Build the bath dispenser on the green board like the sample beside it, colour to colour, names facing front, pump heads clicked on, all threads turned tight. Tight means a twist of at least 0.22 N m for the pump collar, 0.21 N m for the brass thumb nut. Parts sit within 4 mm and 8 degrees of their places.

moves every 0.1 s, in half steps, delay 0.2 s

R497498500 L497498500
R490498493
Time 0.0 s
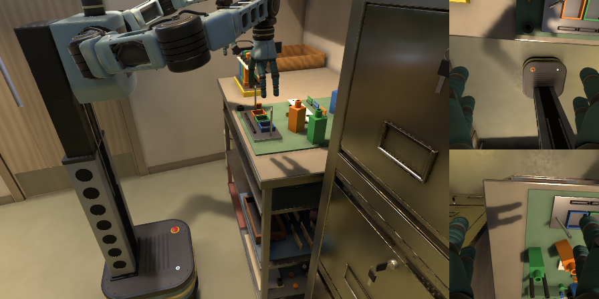C531 R523572455500600500480500598112t519434631i519566631m481566631r481434631e475528395 L496564557500600500521500402112t519566631i519434631m481434631r481566631e430520595

R479498485
R458496465
R435492446
R415490429
R402490420
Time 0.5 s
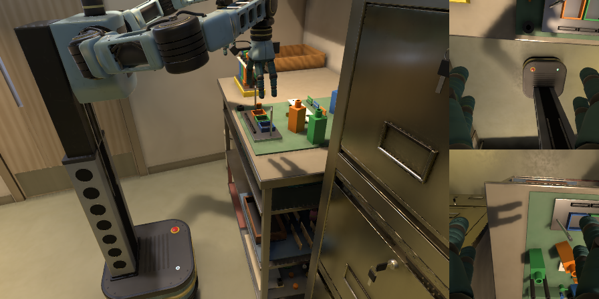C531 R519571452500600500480500598112t519434631i519566631m481566631r481434631e472528390 L496564557500600500521500402112t519566631i519434631m481434631r481566631e430520595

R397490414
R395490413
R395490413
R395488413
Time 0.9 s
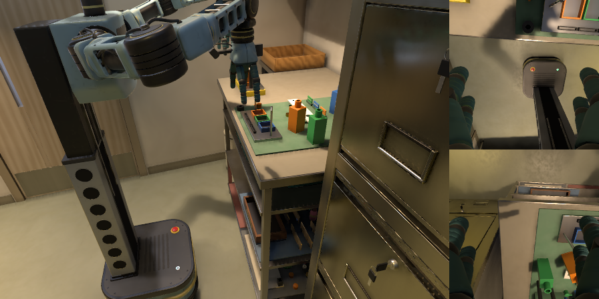C531 R506570441501600500480500598112t519434631i519566631m481566631r481434631e463529378 L496564557500600500521500402112t519566631i519434631m481434631r481566631e430520595

R398490415 L497500500
R401490418
R414492431
R433492446
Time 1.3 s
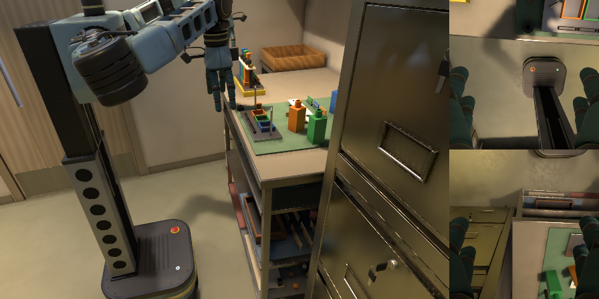C531 R489568426501600500480500598112t519434631i519566631m481566631r481434631e446532365 L496564557500600500521500402112t519566631i519434631m481434631r481566631e430520595

R457496467
R477498483
hold
hold
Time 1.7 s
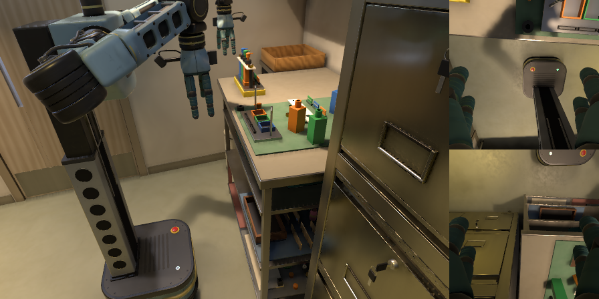C531 R477567416501600500480500598112t519434631i519566631m481566631r481434631e431535360 L496564557500600500521500402112t519566631i519434631m481434631r481566631e430520595

R497498500
hold
hold
hold
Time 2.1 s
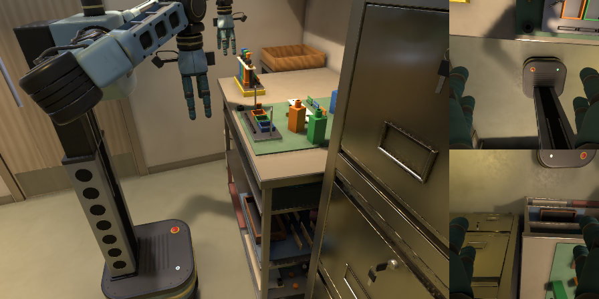C531 R477567416500600500480500598112t519434631i519566631m481566631r481434631e430536360 L496564557500600500521500402112t519566631i519434631m481434631r481566631e430520595

hold
R496498501
hold
hold
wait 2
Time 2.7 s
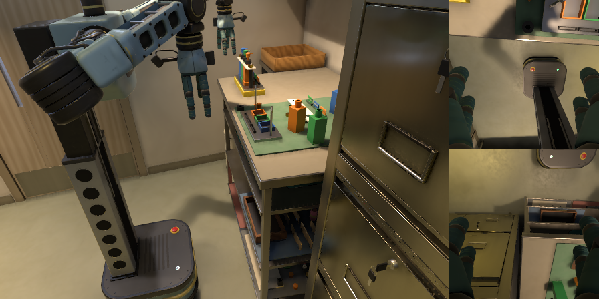C531 R476567416500600500480500598112t519434631i519566631m481566631r481434631e430536360 L496564557500600500521500402112t519566631i519434631m481434631r481566631e430520595

B501501497
B503504488
B506509476
B510514463
B514518452
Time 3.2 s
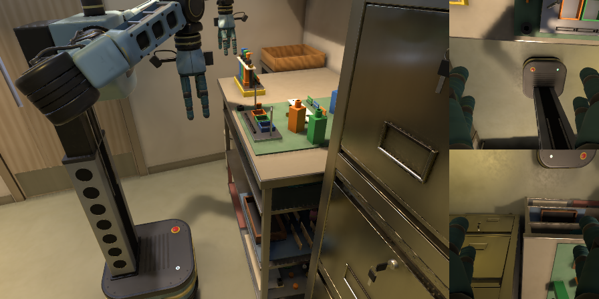C531 R475567414500600500482500598112t519434631i519566631m481566631r481434631e429536360 L498564556500600500519500402112t519566631i519434631m481434631r481566631e432520595

B517521442
B519524434
B521526426
B522528421
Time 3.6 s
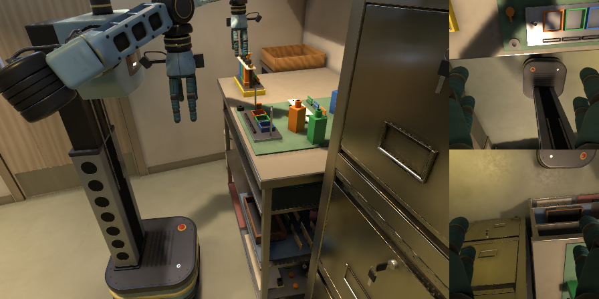C531 R469567411500600500496500600112t519434631i519566631m481566631r481434631e417536363 L512564548500600500504500400112t519566631i519434631m481434631r481566631e450520596

B523529418
B524530417
B524529418
B523528421
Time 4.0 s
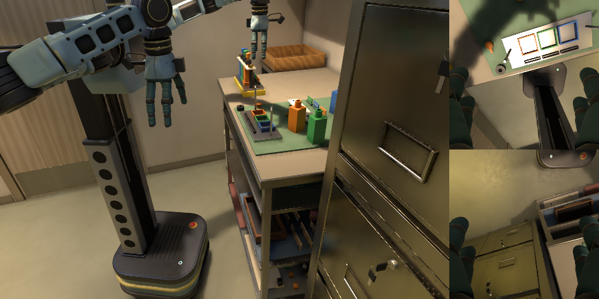C531 R459567407500600500518500598112t519434631i519566631m481566631r481434631e397536371 L531564530500600500482500402112t519566631i519434631m481434631r481566631e480520592

B521526426
B519525432
B517522440
B514518450
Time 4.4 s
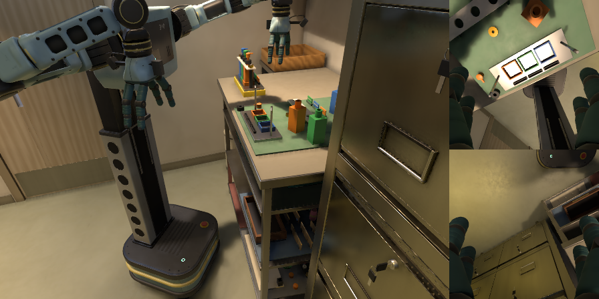C531 R448567405500600500539500592112t519434631i519566631m481566631r481434631e380536384 L546564510500600500461500408112t519566631i519434631m481434631r481566631e510520580

B511514461
B507509474
B503505486
hold
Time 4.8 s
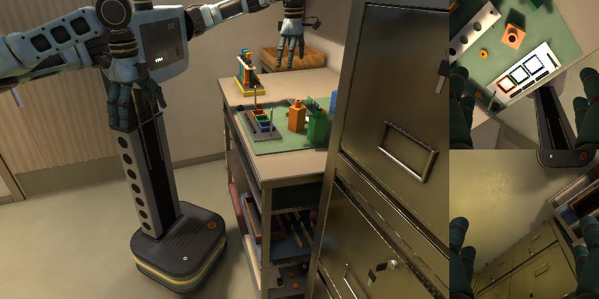C531 R442567406500600500551500586112t519434631i519566631m481566631r481434631e370536395 L552564496500600500449500414112t519566631i519434631m481434631r481566631e528520570

hold
hold
hold
hold
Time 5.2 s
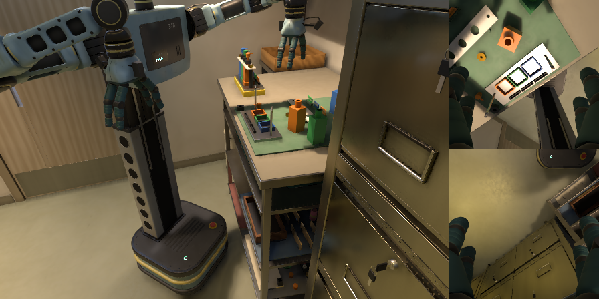C531 R440567406500600500553500585112t519434631i519566631m481566631r481434631e368536397 L552564495500600500448500415112t519566631i519434631m481434631r481566631e531520568

L509508511500504500500t500493500i500507500m500507500r500493500
L517518525500510500500t500488500i500512500m500512500r500488500
L536536549500522500500t500488500i500512500m500512500r500488500
L552554570500532500500t500489500i500511500m500511500r500489500
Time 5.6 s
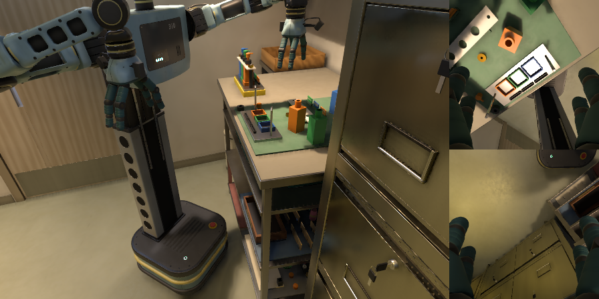C531 R441567405500600500553500585112t519434631i519566631m481566631r481434631e368536397 L553565495500600500447500415109t519563631i519437631m481437631r481563631e531520568

L571570588500540500500t500489500i500511500m500511500r500489500
L579580599500546500500t500489500i500511500m500511500r500489500
L585584605500548500500t500489500i500511500m500511500r500489500
L584584606499550499500t500489500i500511500m500511500r500489500
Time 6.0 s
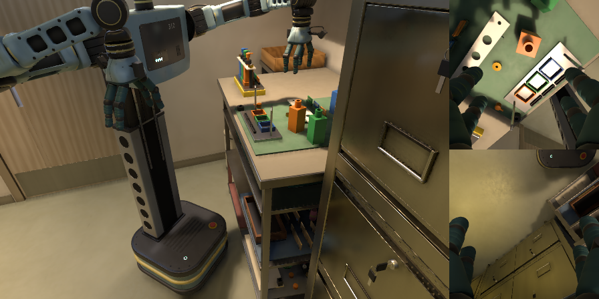C531 R440567406500600500553500585112t519434631i519566631m481566631r481434631e368536397 L564575508499600500430500429077t519546631i519452631m481452631r481548631e530526577

L584584606500550497500t500489500i500511500m500511500r500489500
L584584606500550497500t500489500i500511500m500511500r500489500
L585586605501550499500t500488500i500512500m500512500r500488500e495526514
L584586603501550499500t500488500i500512500m500512500r500488500e500526503
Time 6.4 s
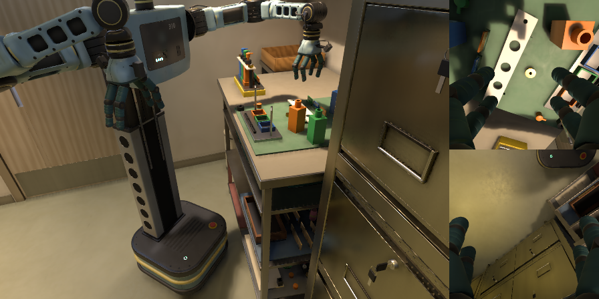C531 R440567406500600500553500585112t519434631i519566631m481566631r481434631e368536397 L576588523499600500414499448056t519535631i519463632m481463632r481537631e529531583

L579592596500546497500t500487500i500513500m500513500r500488500e506526491
L569596587500542497500t500494500i500512500m500512500r500488500
L552600564500532497500t500495500i500506500m500506500r500494500
L535598545500522497500i500502499m500502499r500497499
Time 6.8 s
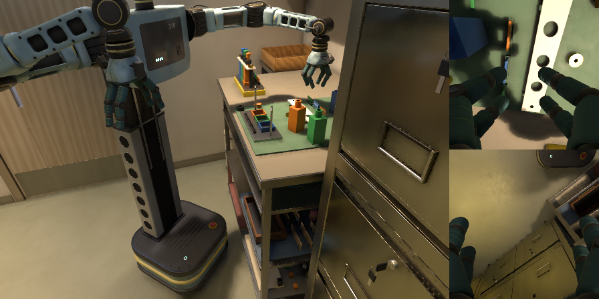C531 R441567406500600500553500585112t519434631i519566631m481566631r481434631e368535397 L590603540499600500404499473028t519520631i519476632m481476632r481524632e528536584

L517582522t500494499i500507498m500507498r500494498
L507560510t500499500i500502500m500502500r500497500
L500532500r500498500
Lt500502500
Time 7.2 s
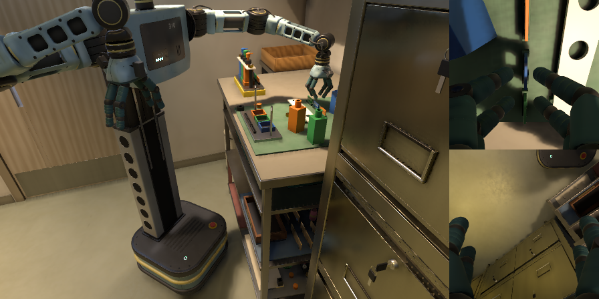C531 R441567406500600500553500585112t519434631i519566631m481566631r481434631e368535397 L596618548499600500401499485017t519516631i519483631m481483631r481518631e529542580

hold
hold
hold
hold
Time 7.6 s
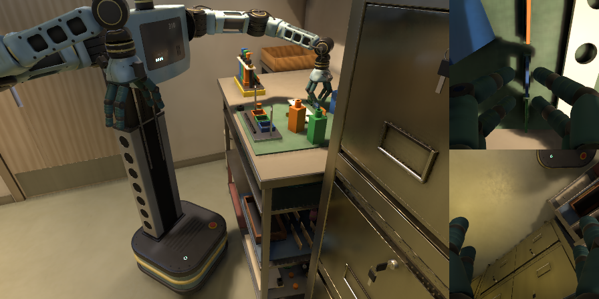C531 R441567406500600500553500585112t519434631i519566631m481566631r481434631e368535397 L596621547500600500401500486018t519517631i519483631m481483631r481517631e530544579

hold
L497498500
hold
L496498501
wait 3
L497510500
L497524500
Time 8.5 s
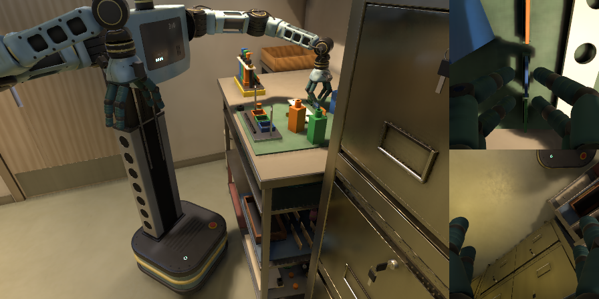C531 R441567406500600500553500585112t519434631i519566631m481566631r481434631e368535397 L596621547500600500401500485018t519517631i519483631m481483631r481517631e530544580

L497536500
L497536500
L497526500
hold
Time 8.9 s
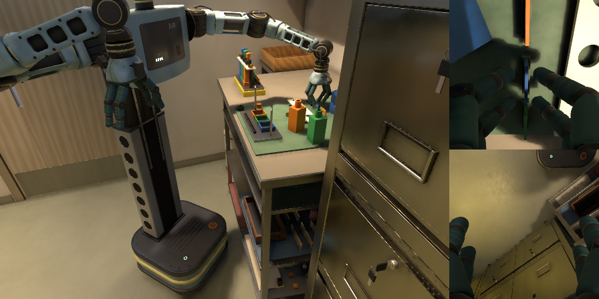C531 R441567406500600500553500585112t519434631i519566631m481566631r481434631e368535397 L596626547500600500401500486018t519517631i519483631m481483631r481517631e530546578

hold
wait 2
Lt500495500i500506500m500506500r500495500
hold
Lt500495500i500506500m500506500
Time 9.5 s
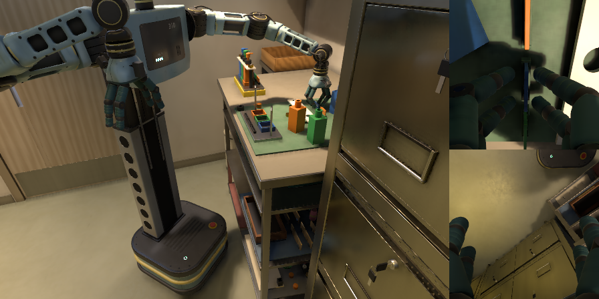C531 R440567406500600500553500585112t519434631i519566631m481566631r481434631e368535397 L596628547500600500401500486018t519517631i519483631m481483631r481517631e530546578

Lt500495500i500506500m500506500r500495500
Lt500495500i500506500m500506500r500495500
Lt500495500i500506500m500506500
Lt500499500i500505500m500505500r500495500
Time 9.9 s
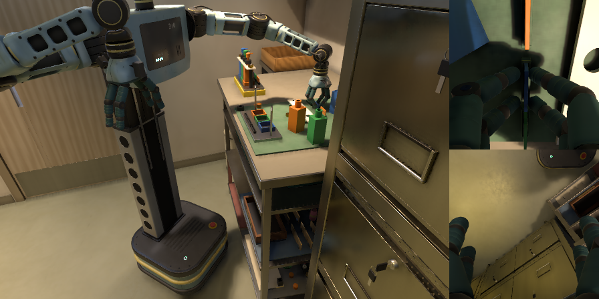C531 R441567406500600500553500585112t519434631i519566631m481566631r481434631e368535397 L596628547500600500401500486006t519511631i519489632m481489632r481512631e530546578

Lt500489494i500517491m500517491r500484492
Lt500479487i500531478m500531478r500469480
Lt500471480i500540465m500540465r500460466
L499496501r500461467
